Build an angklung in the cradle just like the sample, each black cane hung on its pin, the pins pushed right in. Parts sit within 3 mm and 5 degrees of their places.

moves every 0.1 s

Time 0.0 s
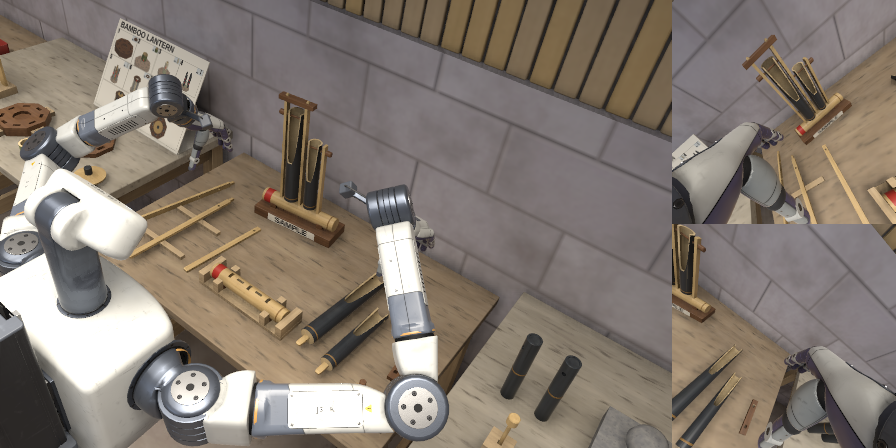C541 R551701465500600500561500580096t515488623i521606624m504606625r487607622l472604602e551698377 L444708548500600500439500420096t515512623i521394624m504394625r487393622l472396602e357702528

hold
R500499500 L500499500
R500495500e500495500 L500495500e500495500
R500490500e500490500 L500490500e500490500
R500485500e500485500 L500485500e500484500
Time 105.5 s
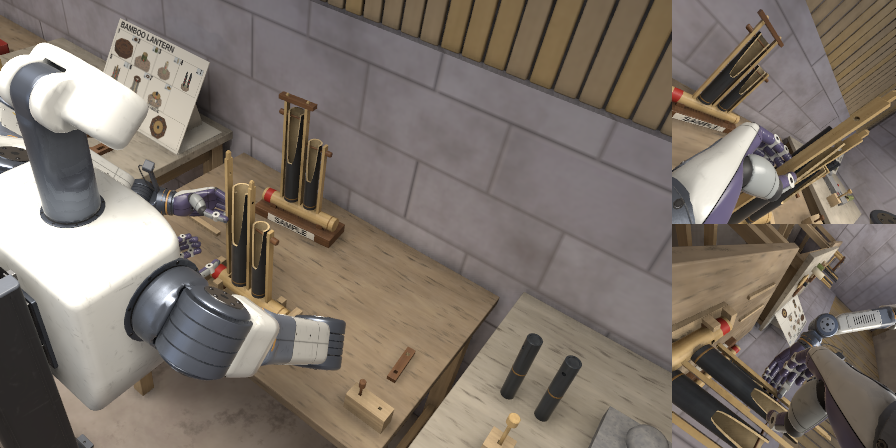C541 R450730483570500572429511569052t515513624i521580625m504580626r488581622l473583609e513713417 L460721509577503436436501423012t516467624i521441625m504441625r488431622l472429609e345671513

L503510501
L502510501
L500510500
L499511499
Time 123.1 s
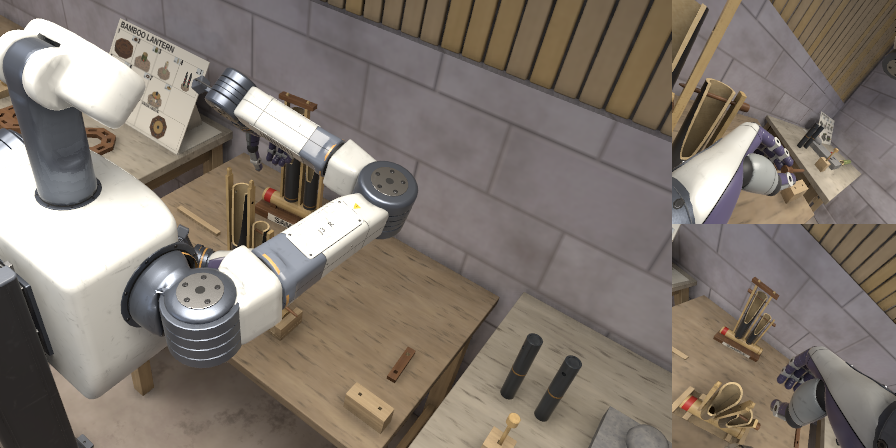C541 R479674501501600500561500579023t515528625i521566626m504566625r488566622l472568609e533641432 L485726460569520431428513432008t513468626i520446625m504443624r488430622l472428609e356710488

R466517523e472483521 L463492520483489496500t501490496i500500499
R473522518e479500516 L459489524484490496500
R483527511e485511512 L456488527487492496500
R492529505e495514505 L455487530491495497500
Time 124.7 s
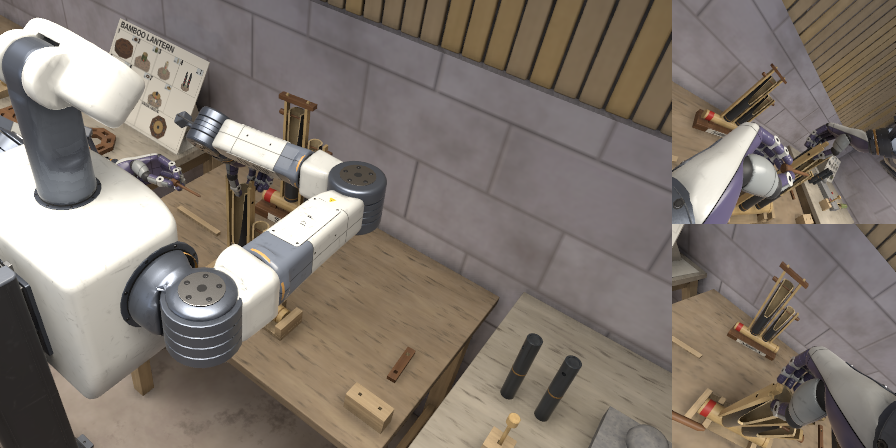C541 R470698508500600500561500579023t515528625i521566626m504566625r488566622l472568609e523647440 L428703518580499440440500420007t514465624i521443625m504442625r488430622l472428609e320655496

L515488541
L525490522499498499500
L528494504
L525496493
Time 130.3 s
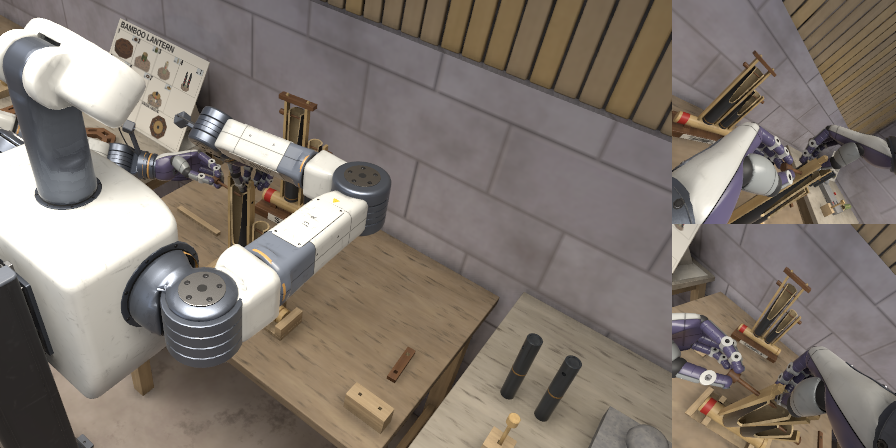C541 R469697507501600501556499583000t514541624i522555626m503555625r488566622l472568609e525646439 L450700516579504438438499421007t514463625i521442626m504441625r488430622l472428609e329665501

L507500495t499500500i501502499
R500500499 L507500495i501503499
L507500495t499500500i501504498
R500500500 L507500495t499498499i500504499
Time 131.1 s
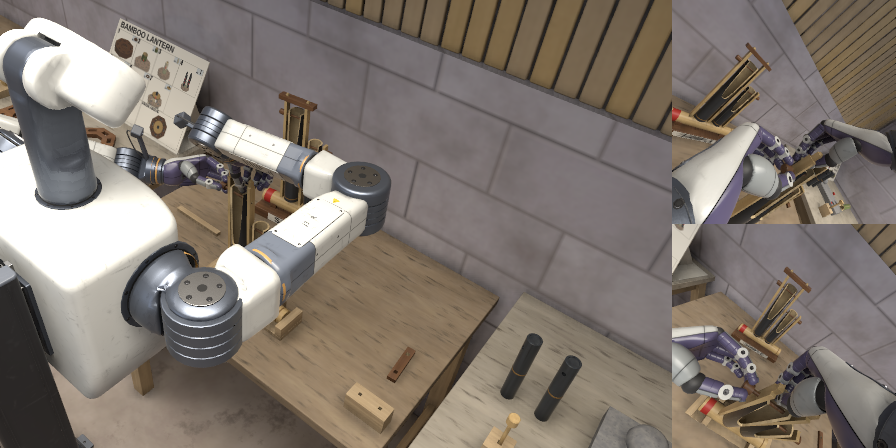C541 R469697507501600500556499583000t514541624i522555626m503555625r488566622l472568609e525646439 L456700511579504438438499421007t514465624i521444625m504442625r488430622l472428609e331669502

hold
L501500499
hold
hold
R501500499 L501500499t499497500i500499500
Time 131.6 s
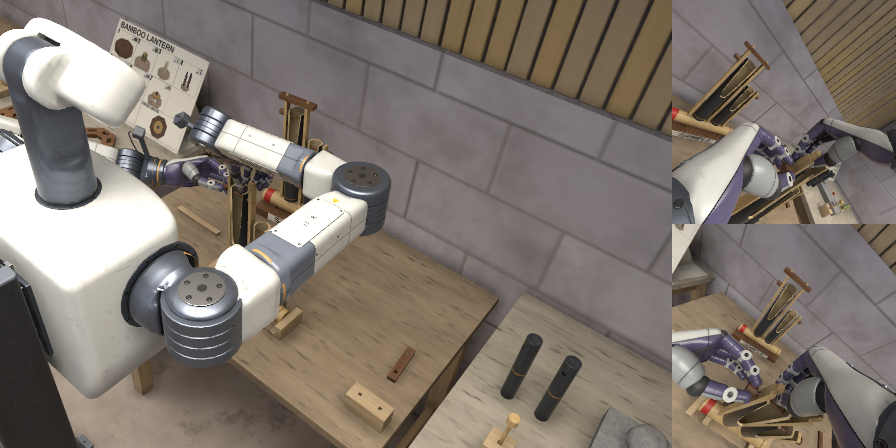C541 R469697507501600500556499583000t514541624i522555626m503555625r488566622l472568609e525646439 L457700511579504438438499421007t514465624i521444625m504442625r488430622l472428609e331669502

R502500498 L503500498t500495500
R503500498 L504500497t500493500i500498501
R503500498 L504500497t501491499
Lt501489498
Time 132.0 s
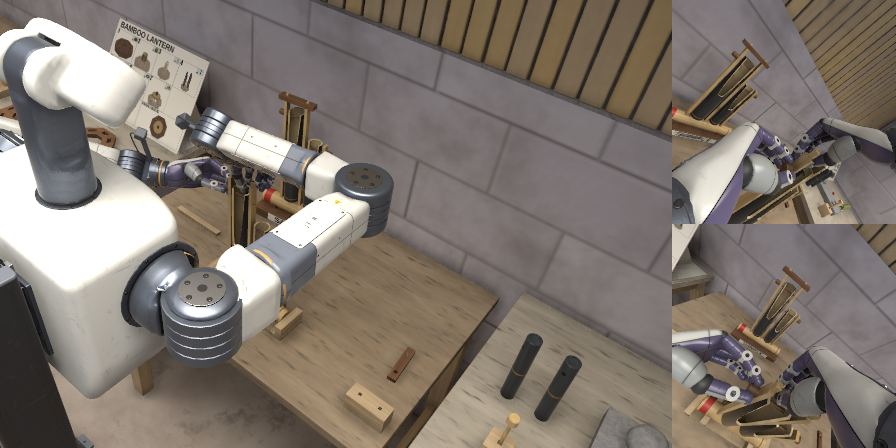C541 R470697506501600501556499583000t514541624i522555626m503555625r488566622l472568609e525647438 L458700510579504438438499421007t514464625i521441626m504441625r488430622l472428609e332670502

Lt501489496i500502500
hold
hold
hold
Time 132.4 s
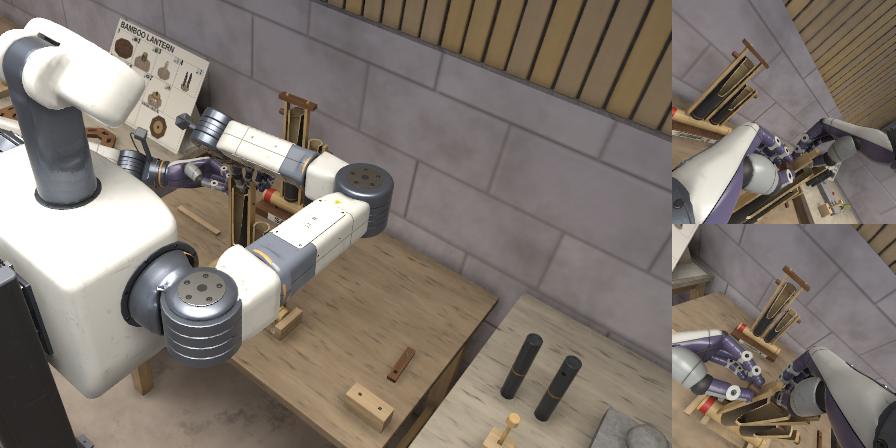C541 R470697506501600501556499583000t514541624i522555626m503555625r488566622l472568609e526647438 L458700510579504438438499421006t515462625i521441627m504440625r488430622l472428609e332670502

hold
Rt499499500i499500500m501500500 Lt499501500i500501500m500503499
Rt499500500i500499500m500499500 Lt500500501i500499500m500501500
Rt500498500i500502500m500502500r500502500l500502500 Lt500502500i500498500m500498500r500498500l500498500
Rt500497500i501504500m499504500r500505500l500505500 Lt500503500i500495500m500495500r500495500l500495500
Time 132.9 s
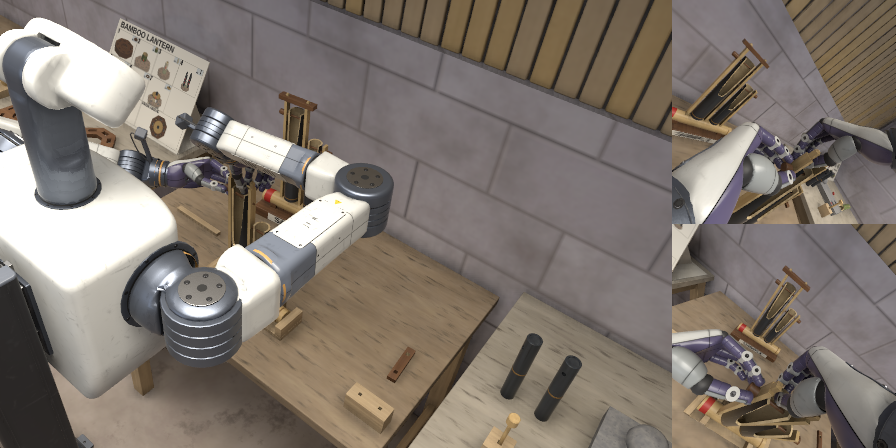C541 R470697506501600501556499583001t514539625i522555626m503556626r488567622l472569609e526647438 L458700510579504438438499421009t515464625i521440627m503440626r488430622l472428609e332670502

Rt501492499i500511500m500508499r500507500l500507500 Lt500510499i500489499m500490500r500490500l500489500
Rt501493500i500506500m500505500r500502500l500503500 Lt500511499m500488500r500493500l500492500
Ri499503499m501502500r500496500l500497500 Li500494499m500495500r500499500l500499500
Ri499499499r500492500l500493500 Lt500504500i500499500r500505500l501505500
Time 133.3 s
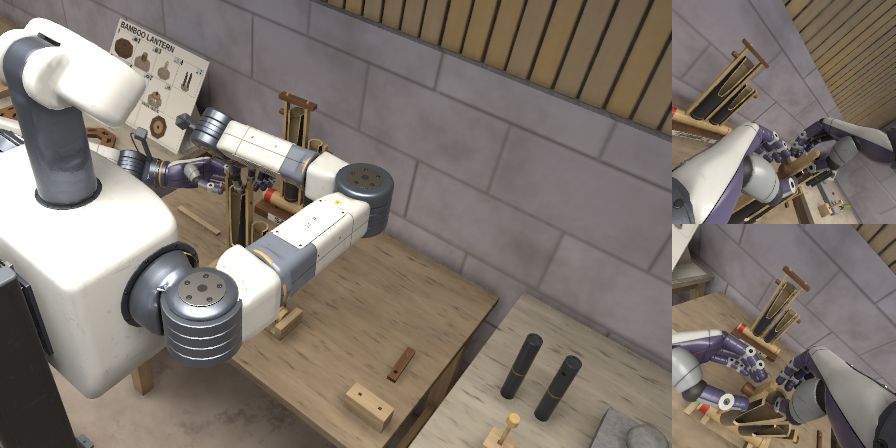C541 R470697506501600500556499583015t515533624i522563626m503562625r487571622l472573609e526647438 L458700509579504438438499421030t515474624i521430626m503429625r488422622l472419610e332670502

Rr500492500l500491500 Lr500508500l500508500
R501500501i500499500 Lr500507500l500507500
R502498502
R502495502 Li500501499
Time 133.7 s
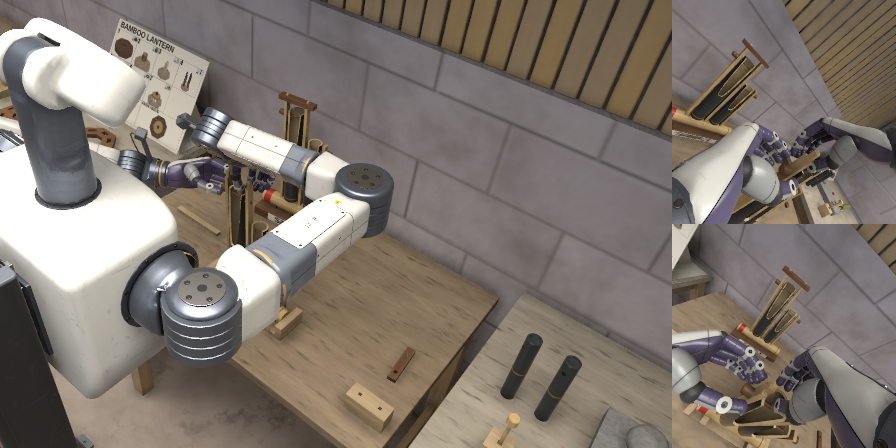C541 R471697507501600500556499583015t515532624i521562625m504562625r488563622l472565609e526647438 L458700509579504438438499421030t515476625i521430626m503431625r488430622l472428610e332670502

R501491501e501493499 L496500503
R500488500e500491500 L490499508
R499484500e501489499 L483499512
R499479500 L480499514
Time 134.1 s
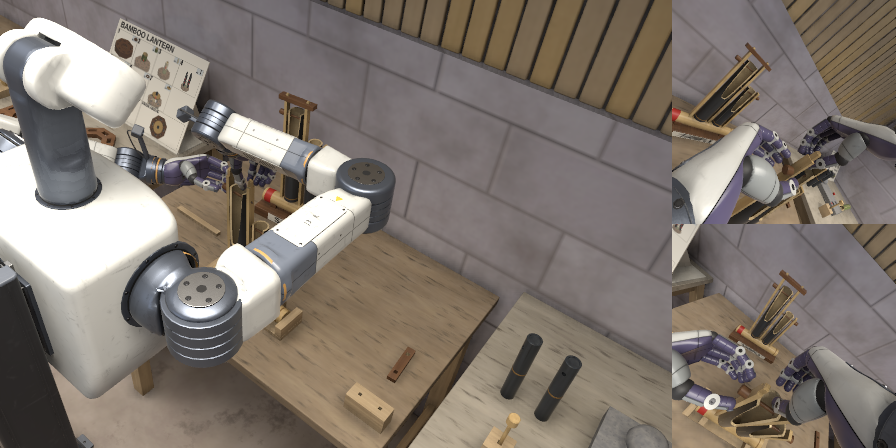C541 R471692507500600501556499583015t515532624i521561625m504562625r488563622l472564609e526643438 L455699512579504438438499421030t515476625i521431625m503431625r488431622l472428610e330668502

R499475499 L479500515
R500469499 L479498515
R500470498 L479499515
R500474498 L479499515
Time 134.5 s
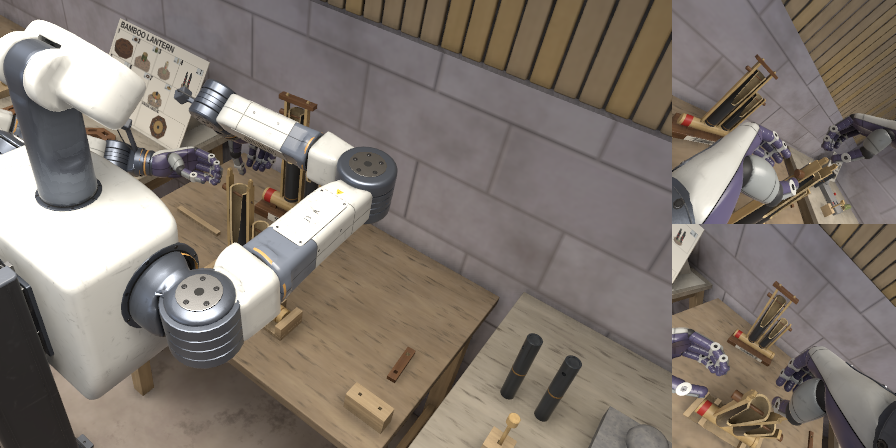C541 R471681506500600501556499583015t515532624i521561625m504562625r488563622l472564609e526638438 L447699518579504438438499421030t515476625i521431625m503431625r488431622l472428610e327663501

R500483499 L481499514
R500492500 L484499511
L490500507
L495500504
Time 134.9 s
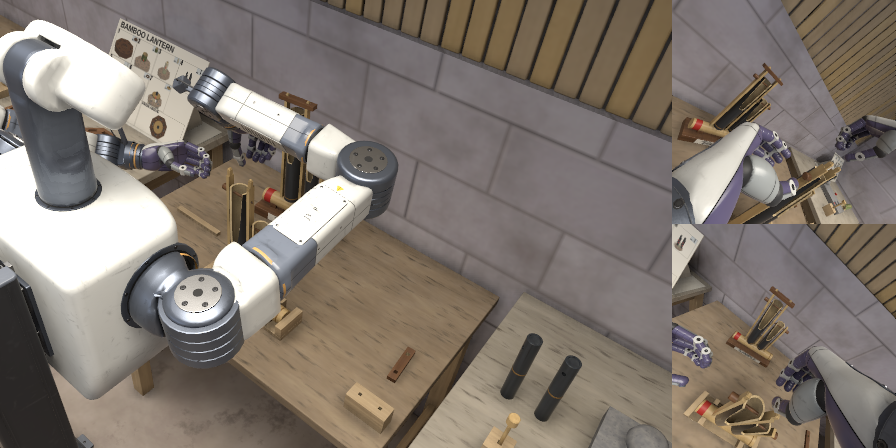C541 R471677506501600500556499583015t515532624i521561625m504562625r488563622l472564609e525636438 L441699523579504438438499421030t515476625i521431625m503431625r488431622l472428610e325661500

R500500500
hold
hold
R510498495500497501500t500490500i500510500m500510500r500509500l500510500
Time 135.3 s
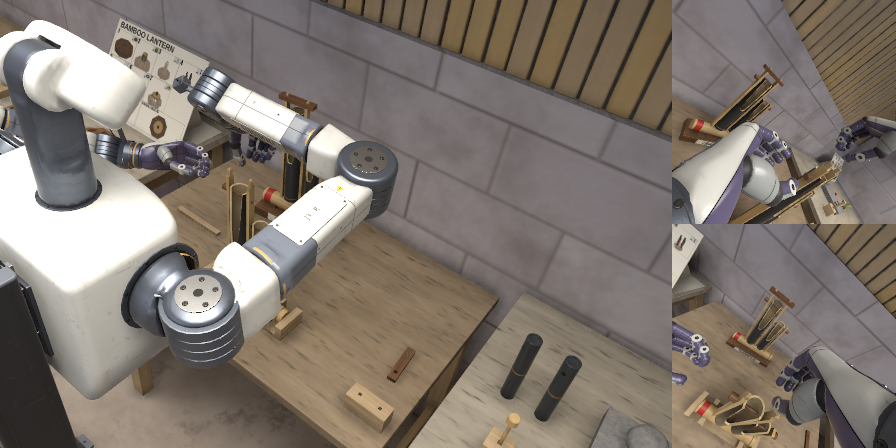C541 R471677506501600500556499583015t515532624i521562625m504562625r488563622l472564609e525636438 L441699523579504438438499421030t515476625i521431625m503431625r488431622l472428610e325660500

R522495490500493501500e524498481
R537493483500488501500e540500466
R546493478500484500500e545501456
R552500475500481500500
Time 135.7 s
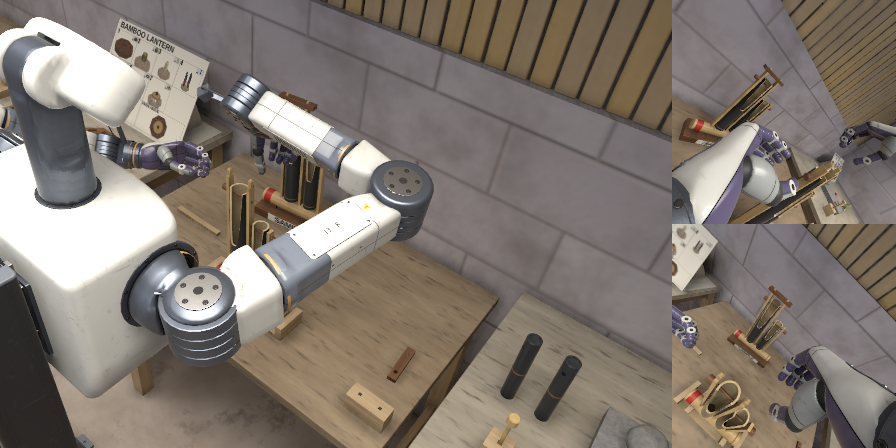C541 R485675499500600501541500591034t515522624i521571625m504571625r487571622l472574609e538636426 L441699523579504438438499421030t515476625i521431625m503431625r488431622l472428610e325660500

R552508476500480501500
R548519478500479501500
R544529479500479500500
R539539482500480500500
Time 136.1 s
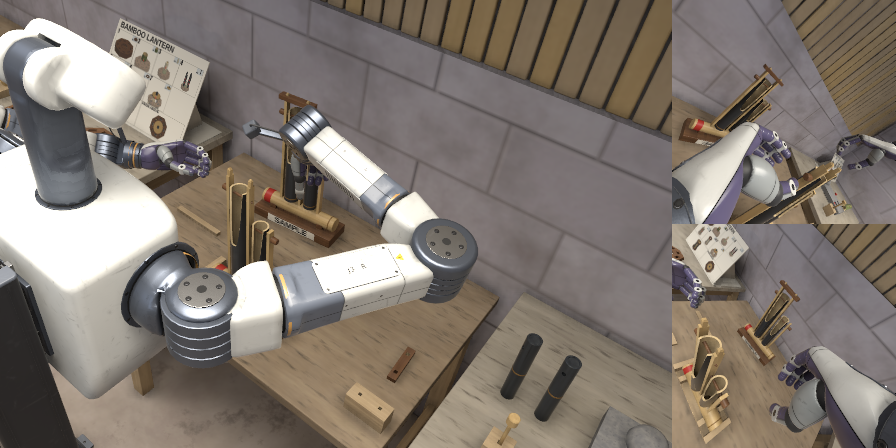C541 R501681490499600501517499599034t515522624i521571625m504571625r487572622l472574609e552644403 L441699523579504438438499421030t515476625i521431625m503431625r488431622l472428610e325660500

R534546484500481500500e517524454
R531549485500482500500
R530549486500482500500
R531549486500482500500 L500500500
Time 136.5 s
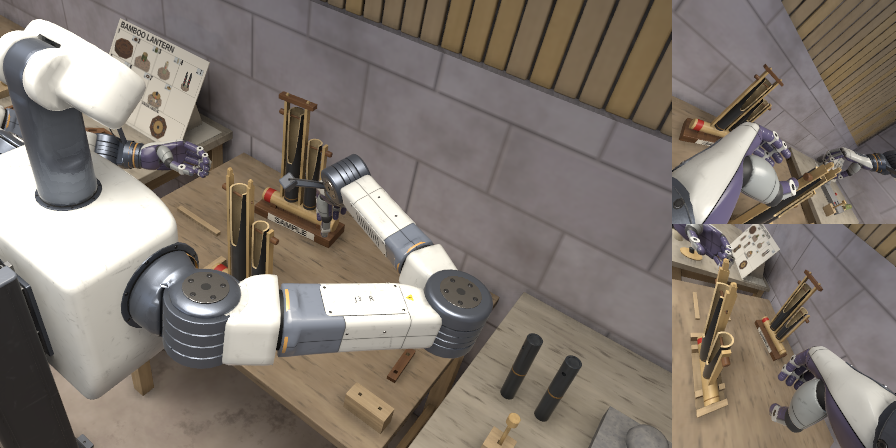C541 R515702483499600500489500599034t515522624i521571625m504571625r487572622l472574609e557653387 L441699523579504438438499421030t515476625i521431625m503431625r488431622l472428610e325660500

R532549485500482500500
R534547484500482500500
R534545484501482500500
R536545484501482500500
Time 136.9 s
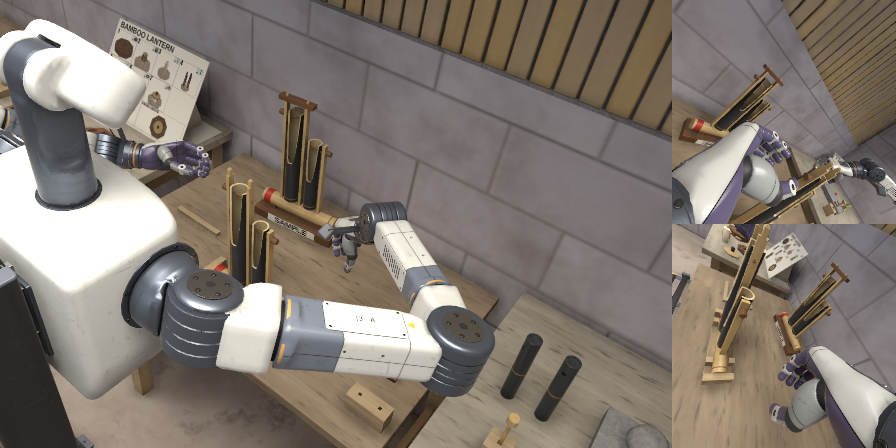C541 R528720476499600500465499594034t515522624i521571625m504571625r487572622l472574609e557661376 L441699523579504438438499421030t515476625i521431625m503431625r488431622l472428610e325660500

R537544483500482500500
R538543482500481499500e497514491
R538542482501481499500e496516495
R539542482501482499500e495518500
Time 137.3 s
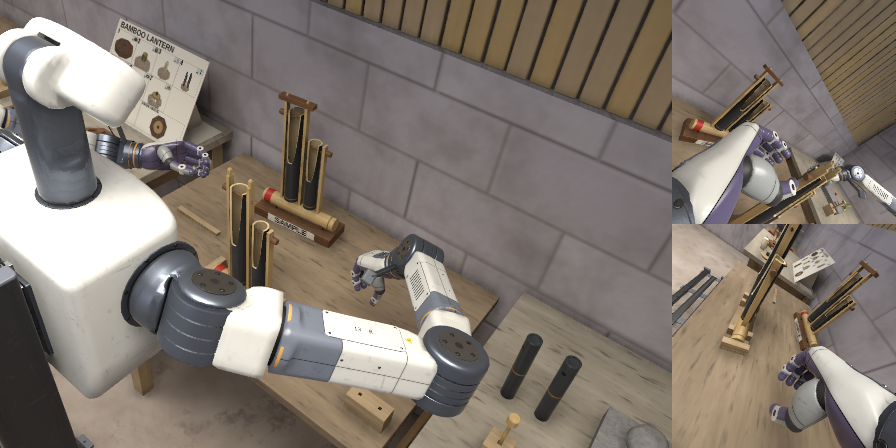C541 R542737469499600500443499582034t515522624i521571625m504571625r487572622l472574609e556667372 L441699523579504438438499421030t515476625i521431625m503431625r488431622l472428610e325660500

R538542482500482500500e494520505
R539541482500481500500
R538541483500481500500
R536538484501483499500
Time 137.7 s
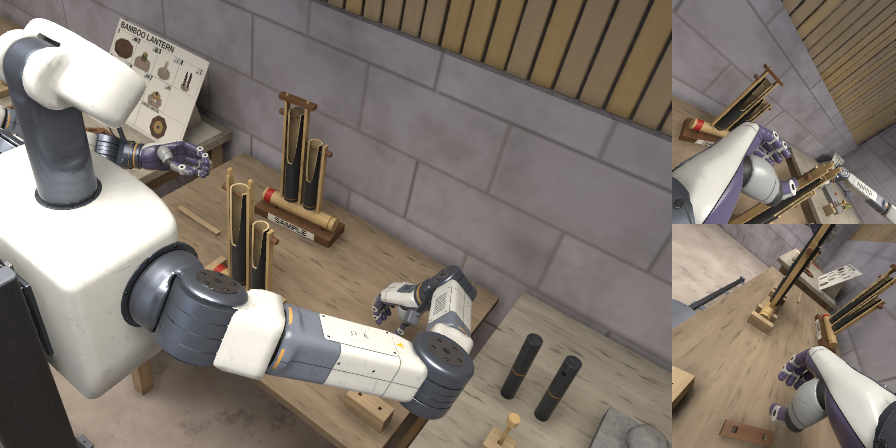C541 R556751462498600500427499568034t515522624i521571625m504571625r487572622l472574609e553675376 L441699523579504438438499421030t515476625i521431625m503431625r488431622l472428610e325660500

R531534485500485499500
R524526488500489499500
R516517493500492499500
R508508497
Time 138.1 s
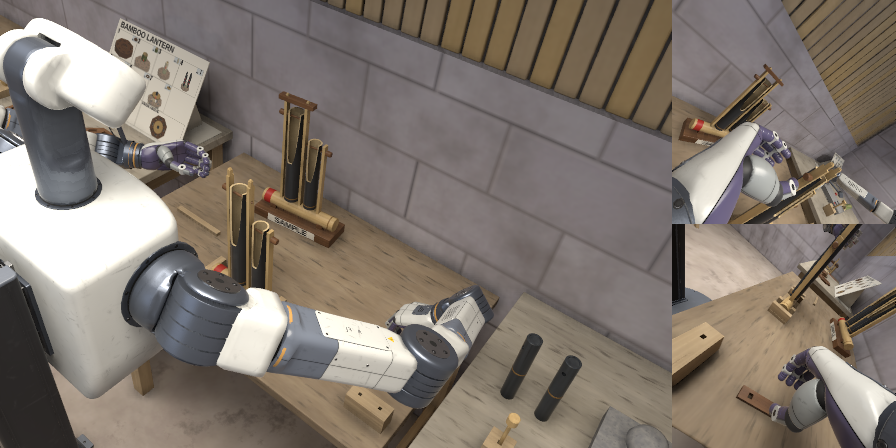C541 R565762457498600501416498555034t515522624i521571625m504571625r487572622l472574609e550681384 L441699523579504438438499421030t515476625i521431625m503431625r488431622l472428610e325660500

hold
hold
R500500500
hold
R501506500
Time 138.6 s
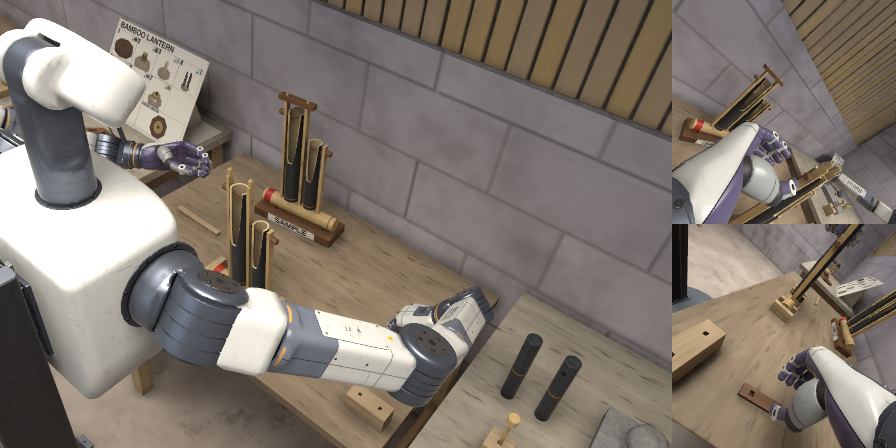C541 R566763456499600500416499554034t515522624i521571625m504571625r487572622l472574609e550681385 L441699523579504438438499421030t515476625i521431625m503431625r488431622l472428610e325660500

R501515501
R502524501
R502527501499500499500
R502525500
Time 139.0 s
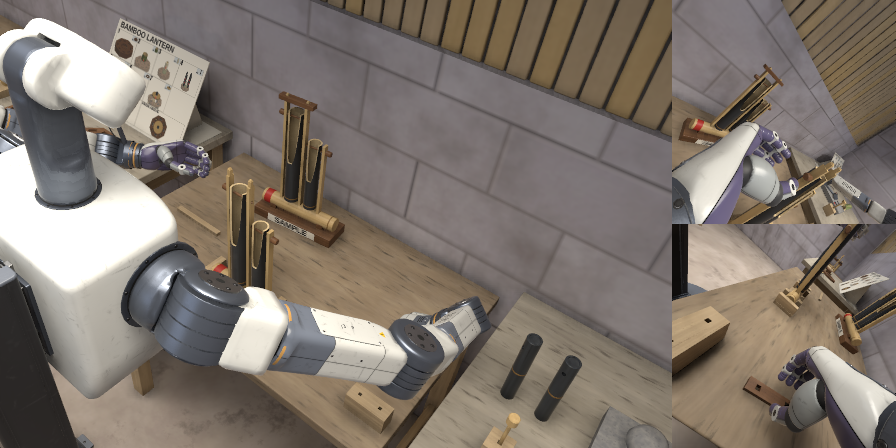C541 R567772457499600500416500554034t515522624i521571625m504571625r487572622l472574609e546686390 L441699523579504438438499421030t515476625i521431625m503431625r488431622l472428610e325660500

R501518501
R501514500
R500512500
R500510500
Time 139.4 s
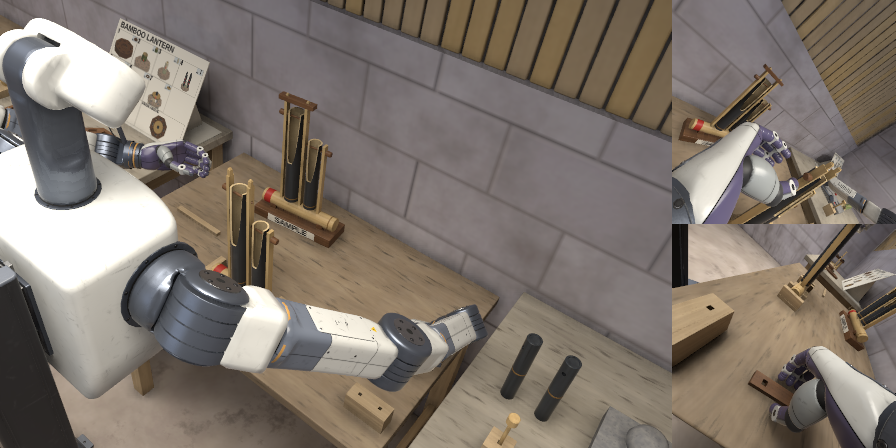C541 R567777457500600500416500554034t515522624i521571625m504571625r487572622l472574609e543689396 L441699523579504438438499421030t515476625i521431625m503431625r488431622l472428610e325660500

hold
hold
hold
Rt501509500i500493500m500493500
Ri500491500m500491500
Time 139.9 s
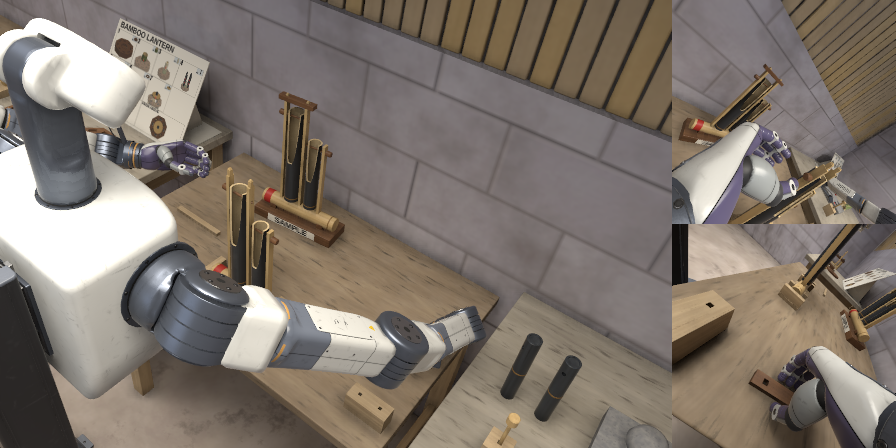C541 R567778457500600500416500554027t515526625i521568626m504568625r487572622l472574609e542689397 L441699523579504438438499421030t515476625i521431625m503431625r488431622l472428610e325660500

Rt501508500
hold
Rt501504500i500496500m501496500
Rt501506499i500495499m501495499
Rt501508498i499494498m501494498
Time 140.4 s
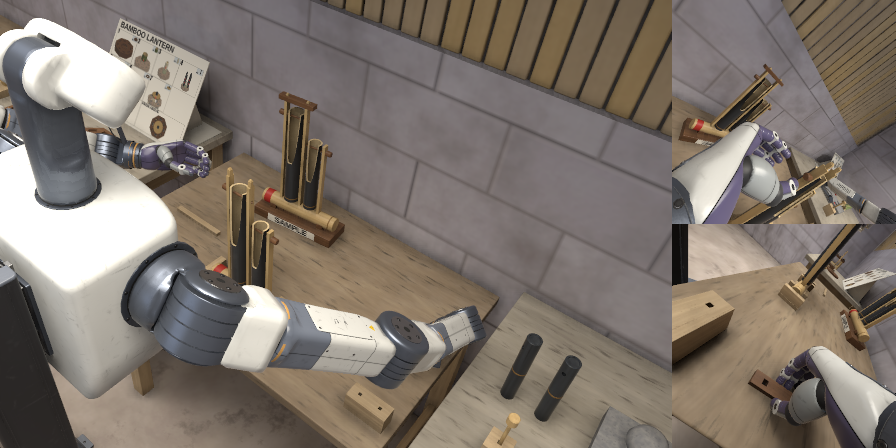C541 R567778457500600500416500554019t516529625i521563626m504563626r487572622l472574609e542689397 L441699523579504438438499421030t515476625i521431625m503431625r488431622l472428610e325660500

Rt500510497i499494497m500494497
Rt500512497i499494498
Rt500513496i500494498m499495497
hold
